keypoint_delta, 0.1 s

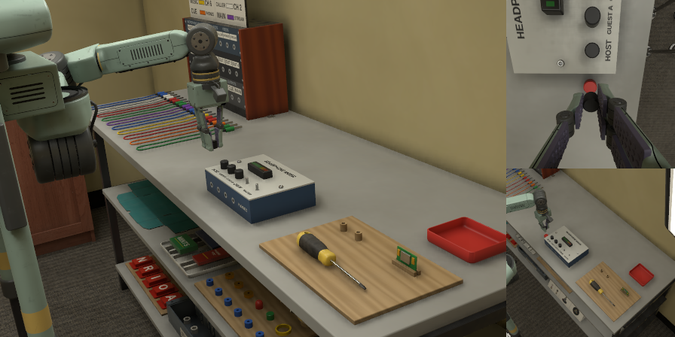R -136 463 1494, 0 100 -1, -89 -1 -45, 18. Base. Camera 576, -3 34 94, 100 8 0

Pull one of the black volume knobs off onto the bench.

R483516538491501498505501505
